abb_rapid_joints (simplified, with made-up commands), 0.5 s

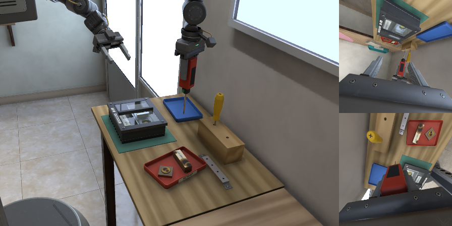R joints 96 47 -119 94 -66 3 37, 522 -394 248, 0 0 -100, -99 -17 0, 42. L joints 60 21 -93 89 -24 10 51, 463 -86 220, -9 -88 -47, 99 -10 0, 70. Torso joints 910. Base. Camera -219 -1026 658, 63 59 -50, 71 -70 6
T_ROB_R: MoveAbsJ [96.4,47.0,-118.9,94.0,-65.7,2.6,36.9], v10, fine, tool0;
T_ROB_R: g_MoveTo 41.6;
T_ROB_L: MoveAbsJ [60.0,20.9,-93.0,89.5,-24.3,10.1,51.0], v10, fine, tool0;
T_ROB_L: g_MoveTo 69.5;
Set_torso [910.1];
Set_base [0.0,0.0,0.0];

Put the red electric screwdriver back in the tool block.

T_ROB_R: MoveAbsJ [96.8,54.3,-120.9,78.7,-65.5,8.4,35.9], v300, fine, tool0;
T_ROB_R: g_MoveTo 31.7;
T_ROB_L: MoveAbsJ [60.2,21.0,-92.9,89.7,-24.4,10.1,51.1], v10, fine, tool0;
Set_torso [907.8];
Set_base [0.2,0.0,0.0];
